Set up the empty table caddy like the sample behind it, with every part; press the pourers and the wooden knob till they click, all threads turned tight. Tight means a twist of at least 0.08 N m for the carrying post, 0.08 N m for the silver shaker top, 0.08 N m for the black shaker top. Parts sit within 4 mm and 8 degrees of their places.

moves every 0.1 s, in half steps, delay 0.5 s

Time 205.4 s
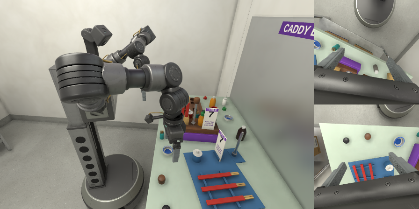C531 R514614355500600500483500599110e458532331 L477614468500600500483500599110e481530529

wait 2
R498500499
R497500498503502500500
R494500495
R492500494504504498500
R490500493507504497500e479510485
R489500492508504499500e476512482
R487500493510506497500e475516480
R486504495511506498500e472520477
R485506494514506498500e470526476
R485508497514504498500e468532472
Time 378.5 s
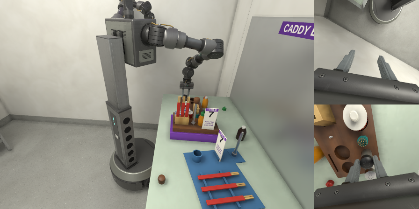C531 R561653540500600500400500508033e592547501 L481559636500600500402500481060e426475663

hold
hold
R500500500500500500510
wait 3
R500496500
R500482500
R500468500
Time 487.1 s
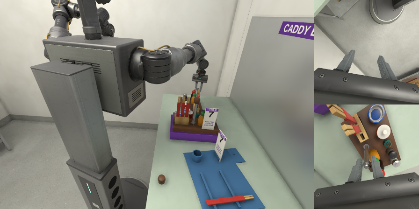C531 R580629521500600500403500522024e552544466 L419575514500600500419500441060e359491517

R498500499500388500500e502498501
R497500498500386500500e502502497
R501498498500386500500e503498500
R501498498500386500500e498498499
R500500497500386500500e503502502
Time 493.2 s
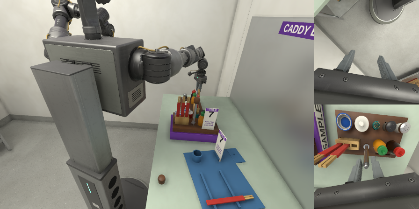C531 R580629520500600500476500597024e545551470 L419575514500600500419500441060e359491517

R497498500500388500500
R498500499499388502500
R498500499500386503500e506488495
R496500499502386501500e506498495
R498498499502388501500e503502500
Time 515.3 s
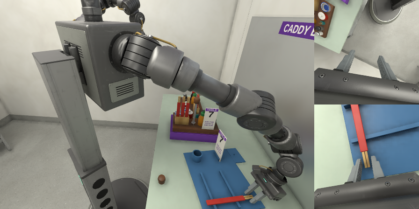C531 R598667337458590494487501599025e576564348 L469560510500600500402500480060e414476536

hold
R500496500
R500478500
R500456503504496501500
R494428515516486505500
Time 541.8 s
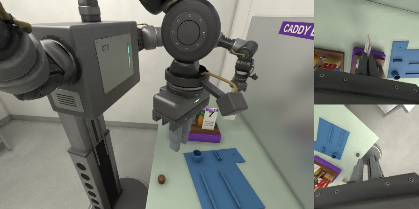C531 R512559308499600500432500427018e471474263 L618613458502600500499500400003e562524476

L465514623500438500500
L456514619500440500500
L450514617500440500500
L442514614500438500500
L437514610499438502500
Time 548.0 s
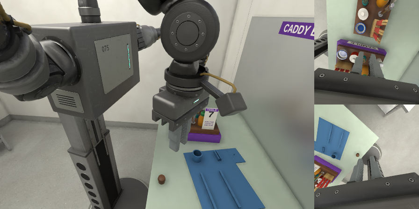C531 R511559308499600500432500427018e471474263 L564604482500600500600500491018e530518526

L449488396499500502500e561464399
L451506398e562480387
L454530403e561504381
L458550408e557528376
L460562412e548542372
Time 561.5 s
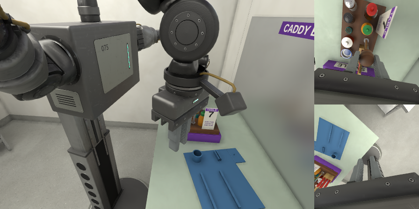C531 R511559308499600500432500427018e471474263 L580623519501600500600499491036e526526530

L497498498500500500500
hold
hold
hold
L498498499500500500500
hold
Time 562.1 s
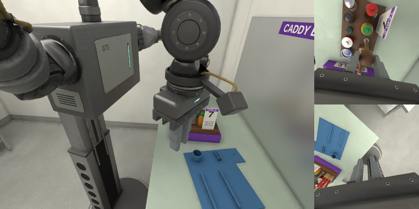C531 R512559308499600500432500427018e471474263 L580623519501600500600499491036e526526530

hold
hold
L498498499500500500512
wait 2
L500500500
L500496500
L500476500
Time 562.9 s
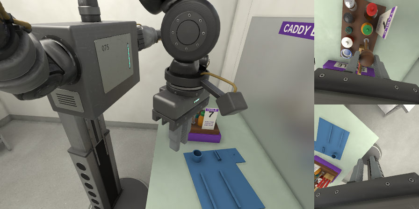C531 R512559308499600500432500427018e471474263 L580623519501600500600499491036e526526530

L500454500500502503500
L498440496500506503500
L495432486500512500500
L487434463500522500500
L480440436500534500500
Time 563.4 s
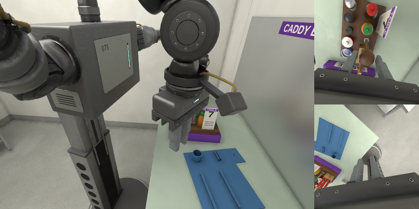C531 R512559308499600500432500427018e471474263 L580620519501600500600499491048e525526530

L472444408500542500500e505474494
L467446392502546501500e515460486
L466442384500548503500e524448478
L462442381499550502500e531448468
L463444384499548502500e534440460
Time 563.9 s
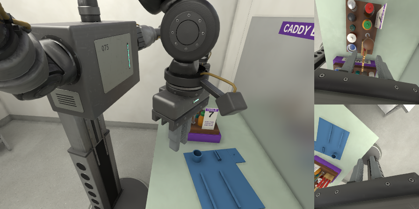C531 R511559308499600500432500427018e471474263 L578605514500600500598500478048e523522532

L463444384499548502500e539432449
L463444384499548502500e540424438
L463444384499548502500e538422431
L462442381499550502500e536424423
L462444381499550504500e535428414
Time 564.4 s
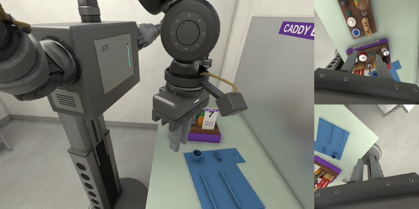C531 R511559308499600500432500427018e471474263 L568588481501600500576500435048e529508525

L462444381499548504500e531432409
L464444383499548502500e524438409
L467448392499544502500e516444413
L469454406498540503500e509452420
L476466428499530502500
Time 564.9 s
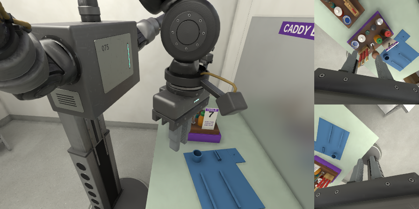C531 R512559308499600500432500427018e471474263 L559574454501600501544500410048e537492511

L486480455499518502500
L494492478
hold
hold
L499500502498502499500
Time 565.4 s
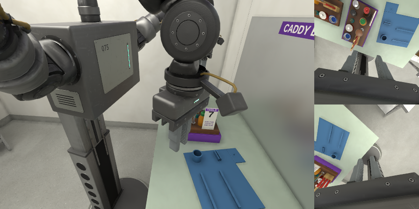C531 R511559308499600500432500427018e471474263 L550560426500600501504501400048e542475487

hold
L498498499500500500500
hold
hold
L502500501
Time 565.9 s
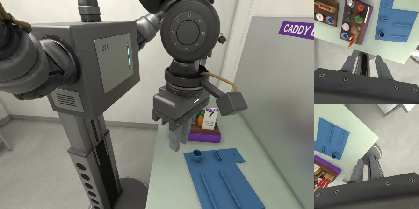C531 R512559308499600500432500427018e471474263 L549559422499600500499500400048e543472481

hold
L500500500
hold
hold
hold
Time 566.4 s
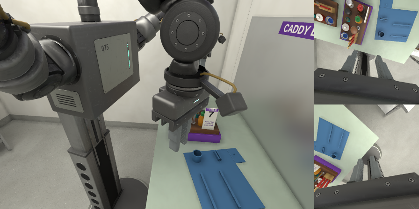C531 R511559308499600500432500427018e471474263 L549558422500600500499500400048e543472481

hold
hold
hold
hold
hold
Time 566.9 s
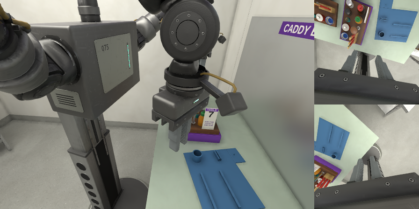C531 R511559308499600500432500427018e471474263 L549558422500600500499500400048e543472481

hold
hold
hold
hold
hold
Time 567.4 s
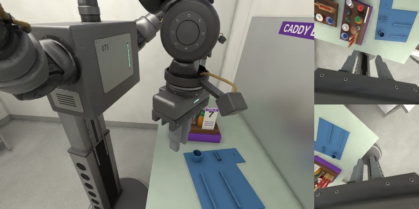C531 R511559308499600500432500427018e471474263 L549558422500600500499500400048e543472481

done
